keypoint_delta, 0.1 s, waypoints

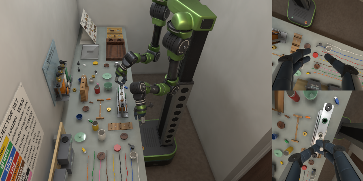R -50 1031 1145, -3 100 0, 90 3 44, 0, tips 0 -3 144, 12 3 146, -12 4 145. L 90 1012 780, 0 100 0, 37 0 -93, 36, tips 0 27 145, 12 -26 147, -12 -26 147. Base. Camera 1288, 5 69 72, 100 -7 0

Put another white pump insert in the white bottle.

R498560499504501502504501502t500507497i500495498m500496498 L500500501501500494498500503t500500500i500500500m500500500 B500500500
